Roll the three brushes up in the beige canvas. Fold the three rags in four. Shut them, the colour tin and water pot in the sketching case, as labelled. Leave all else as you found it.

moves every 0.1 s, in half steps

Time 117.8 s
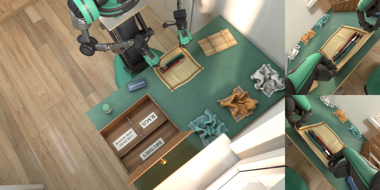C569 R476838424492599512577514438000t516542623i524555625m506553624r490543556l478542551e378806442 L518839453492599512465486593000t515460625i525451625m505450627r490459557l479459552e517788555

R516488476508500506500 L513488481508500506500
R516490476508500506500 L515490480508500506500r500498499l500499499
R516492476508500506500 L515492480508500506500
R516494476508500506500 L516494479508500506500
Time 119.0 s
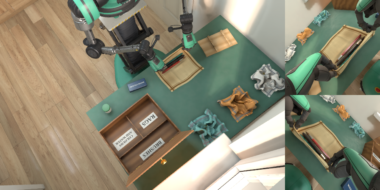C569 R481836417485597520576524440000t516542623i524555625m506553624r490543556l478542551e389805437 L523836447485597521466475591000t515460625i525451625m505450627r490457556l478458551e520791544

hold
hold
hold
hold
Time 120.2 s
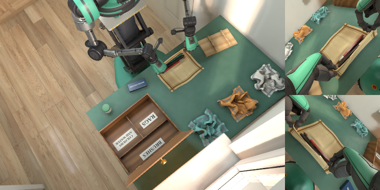C569 R484837413481594527575532442000t516542623i524555625m506553624r490543556l478542551e393804432 L525837444481594527467468589000t515460625i525451625m505450627r490457556l478458551e522792538

R518508475512500508500e530486467 L515506477512500508500
R515508477512500508500e528484468 L515508480511500509500
R515510477509500508500e528484471 L515508480509500508500
R516510479509500508500e527482473 L516510479511500507500
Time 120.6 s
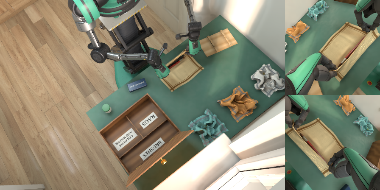C569 R487839409475591534572541444000t516542623i524555625m506553624r490543556l478542551e399800426 L528839439475591534470459586000t515460625i525451625m505450627r490457556l478458551e523793529

R516514479511500507500e528482474 L515512480512500508500
R515514477512500508500e528480474 L515512480511500509500
R516518479512500508500e529480476 L515514480509500508500
R515518480511502507500e529480478 L513516481511500507500
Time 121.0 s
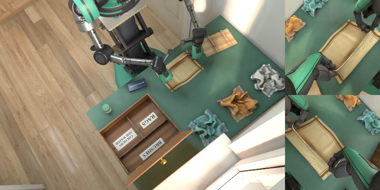C569 R490842405470586542570550448000t516542623i524555625m506553624r490543556l478542551e405796420 L531842436470586541473451583000t515460625i525451625m505450627r490457556l478458551e524792520

R513518481509502508500 L514516483511500507500
R512518483509500508500 L510514484509500508500
R507512489 L507510489507500505500
hold
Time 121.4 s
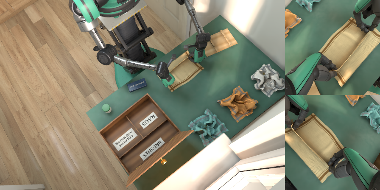C569 R492845402466582546567555451000t516542623i524555625m506553624r490543556l478542551e411793418 L533844433466582547475444579000t515460625i525451625m505450627r490457556l478458551e524791512

hold
hold
hold
R503504497 L503504497
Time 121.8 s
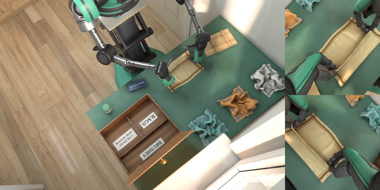C569 R491845402466582546568555451000t516542623i524555625m506553624r490543556l478542551e411793418 L533844433467582547475444579000t515460625i525451625m505450627r490457556l478458551e524791512

R505506493 L505508496i497506498m500508496
R505504493t500504499i499498499m500499499r500499502l500499501 L505506493t501490496i498502499m501503497r500501502l500501501
R503500495t500497501i500502500m500504501r500499503l501498505 L503500495t501500498i499495500m501496498r500501504l501501503
R503498495t499492501i500505500m500507501r500498508l500499505 L503496495t500506499i500490501m500490499r500502508l501502507
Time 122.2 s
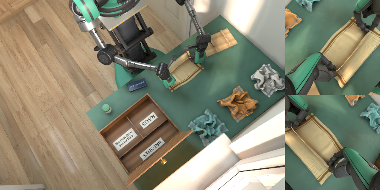C569 R492845401466582546567555451000t516541623i524556625m506555625r490542558l479540553e412792418 L534845432467582547475444579000t514461625i524451625m507448625r490458559l478459553e524791511

R503498495t499491501i500505500m500507501r500499505l501498507 L503498495t501506499i500488501m500490499l500502505
R506500492m500504501 L505500491t501506500i500488500l500501502
R508500491m500501500r500500502 L507502489t500503500i500495499r500500502l500500502
R509500489r500500502 L509500489r500500502l501501502
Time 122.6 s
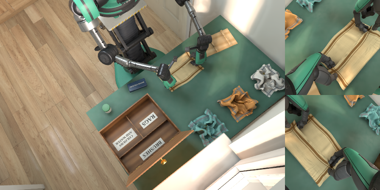C569 R494846399466582546567555451012t515533624i524560625m506560625r490541563l479539559e414791417 L535845430467582547475444579013t515467624i524439626m507439625r490459565l478460557e524791509

R508502488t501500500r500500502 L509500489m500500501
R508500488r500500502 L508500488l500500502
R508500488 L507502489
R509502489 L508502488m500501500
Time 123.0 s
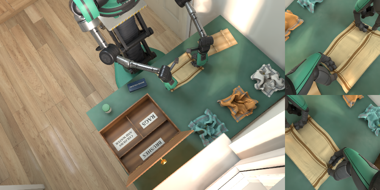C569 R495846397466582546567555451012t515533624i524560625m506560625r490541566l479539559e416790417 L537845428467582547475444579013t515467624i524439625m507439626r490460566l478461560e524790506

R509500489 L508500488
R507488489 L508488491
R505476491 L506476492
R505470493 L506468492
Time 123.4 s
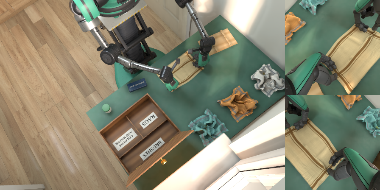C569 R497843395466582546568555451012t515533624i524560625m506560625r490541566l479539559e418788416 L538842426467582547475444579012t515467624i524439625m507440625r490460566l478461560e525789503

R505470493 L505470493
R503480495 L502482496
hold
L500498500
hold
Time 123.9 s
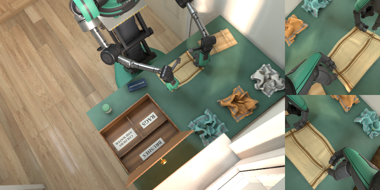C569 R498840394466582546568555451012t515533624i524560625m506560625r490541566l479539559e419787415 L539839425467582547475444579012t515467624i524439625m507440625r490460566l478461560e526788503

R498498501 L498498501
R493490501499494493500 L493492504496496498500
R487484497496486485500 L486486509492494494500
R482480497492482481500 L482484510492494491500
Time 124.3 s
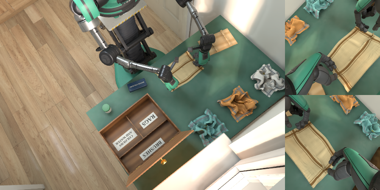C569 R497839394468584545571553452012t515533624i524560625m506560625r490541566l479539559e416788415 L538838425467583545473446580012t515467624i524439625m507440625r490460566l478461560e526789506

R483478498492482481500e450512487 L476484509492496491500
R482480500495482481500 L475486508491496492500
R480484498495482481500 L477488506491496492500
R477484498495482481500 L477488504492496491500
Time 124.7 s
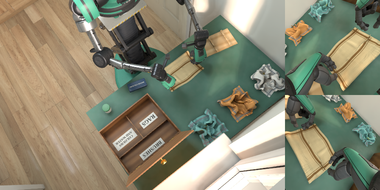C569 R493835393476590535584538461012t515533624i524560625m506560625r490541566l479539559e406791413 L533835427471588537466454582012t515467624i524439625m507440625r490460566l478461560e525791512

R477484498495482481500 L475488505492494491500
R476486499495484481500 L473492505491494492500
R476490502492484481500 L474492503491496492500
R476492502493482482500 L474494503492496494500
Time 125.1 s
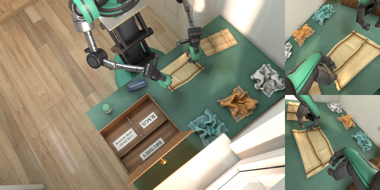C569 R489832392485595528592524470012t515533624i524560625m506560625r490541566l479539559e396793413 L528833427476592530461462584012t515467624i524439625m507440625r490460566l478461560e523793517

R474492501493482482500 L474494503494494492500
R474494501495482481500 L473496502492494491500
R473496502495482481500 L472496500491496492500
R473496502495482481500 L473498499491496492500
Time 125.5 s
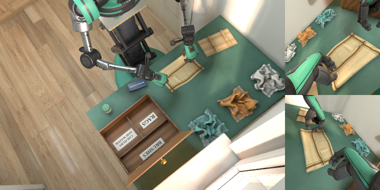C569 R484831392494597522598510482012t515533624i524560625m506560625r490541566l479539559e386794415 L523833428480595524455469584012t515467624i524439625m507440625r490460566l478461560e521795521

R473498502493482480500 L474498501491496492500
R473500502493484480500 L473500499492494491500
R474502503493484482500 L473500499492494491500
R474504503493482482500 L473502499491496492500e492504512
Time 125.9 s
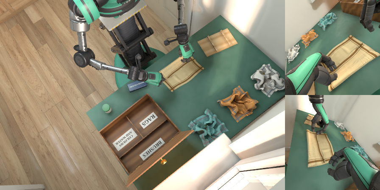C569 R479831393505598517600497492012t515533624i524560625m506560625r490541566l479539559e376795417 L518833427485597518451477584012t515467624i524439625m507440625r490460566l478461560e518797523

R473506502495482481500 L473504499491496492500
R473508502495482481500 L473504499491496492500
R476510502495482481500 L472506497492496491500
R476512502492482481500 L475506498492494491500
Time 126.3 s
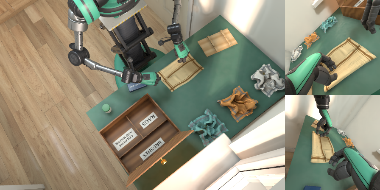C569 R474832393517598514598482507012t515533624i524560625m506560625r490541566l479539559e368794419 L512833427491599511447486584012t515467624i524439625m507440625r490460566l478461560e516798526

R477514501492484481500 L475508498491494492500
R479516499493482482500 L476510496491496492500
R480518498495482481500 L478514495491496492500
R483520496495482481500 L481516495492494491500
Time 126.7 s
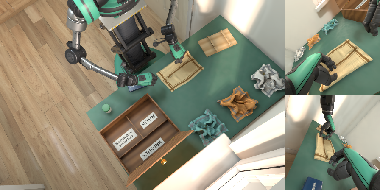C569 R470835393529595512593469520012t515533624i524560625m506560625r490541566l479539559e364794422 L507836426496600504443495582012t515467624i524439625m507440625r490460566l478461560e512800527

R487520497493484482500 L483518496492496491500
R493512498495490488500 L490512498495498494500
L496504498
hold
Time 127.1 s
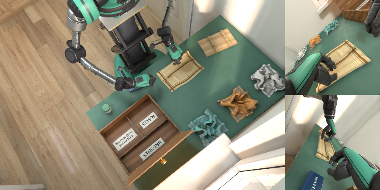C569 R468838392536592511588462528012t515533624i524560625m506560625r490541566l479539559e363795424 L505838425500600500441500581012t515467624i524439625m507440625r490460566l478461560e510801528

hold
hold
R500500500 Lt500504502i500494502m500497501r500501501
Lt500518503i500479503m500486502r500503512l501502505
Lt500531502i500468502m499469503r498488541l501500525
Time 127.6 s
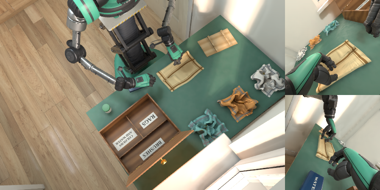C569 R468838392536593511588462528012t515533624i524560625m506560625r490541566l479539559e363795424 L505838425500600500442500581023t515472626i524432627m507436626r490461569l479461561e510801528

Lt501536498i498463497m498465500r497460554l497476545
Lt500530496i497474496m497468498r497435541l492441539
R500500500 Lr499450518l492437518
Lm499491498r501473501l496460499
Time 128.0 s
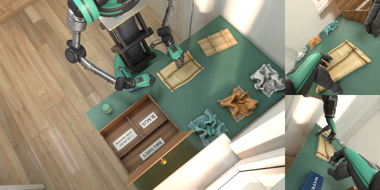C569 R468838392536593511588462528012t515533624i524560625m506560625r490541566l479539559e363795424 L505838425500600500442500581096t515510624i522395625m504397626r487406624l472412609e510801528

Lm500497499r500487498l500486495
Lt500494501i500505501m500501499r500497498l501506503
L500502500t500488502i500511501m500507500r500505499l501509504
L500506500t500484501i500514501m500512500r500511499l500509504
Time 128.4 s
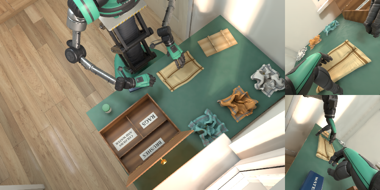C569 R468838392536593511588462528012t515533624i524560625m506560625r490541566l479539559e363795424 L505838425500600500442500581093t515506624i521400625m504396625r488399622l472405607e510801528

L500508500t500487500i500512500m500512500r500511500l500509502
L498506501t500490500i500511500m500512500r500512500l500504501
L500506500t500496500i500504500m500512500r500505500l500504500
L500506500t500496500i500504500m500505500r500505500
